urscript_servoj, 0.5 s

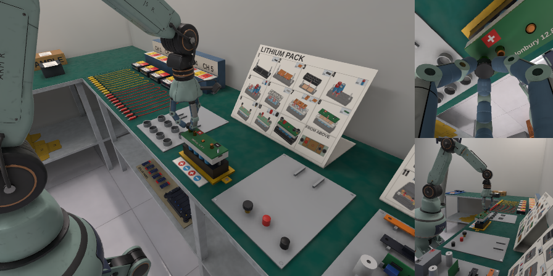R joints -8 8 112 -2 49 169, 403 56 111, 0 0 -100, -94 -34 0, 20, tips 0 -18 147, 16 10 146, -15 9 146. Torso joints 179. Base. Camera 73 -491 490, 48 67 -57, 79 -62 -5
servoj([-0.1384, 0.1461, 1.9516, -0.0360, 0.8537, 2.9517])
rq_move(219)
set_thumb([0.000, -0.018, 0.147])
set_index([0.016, 0.010, 0.146])
set_middle([-0.015, 0.009, 0.146])
set_torso([0.179])
set_base([0.000, 0.000, 0.0000])

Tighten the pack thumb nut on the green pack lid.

servoj([-0.1380, 0.1463, 1.9517, -0.0358, 0.8539, 2.9507])
rq_move(206)
set_thumb([0.000, -0.022, 0.147])
set_index([0.018, 0.012, 0.146])
set_middle([-0.018, 0.011, 0.146])
set_base([0.000, 0.000, -0.0003])
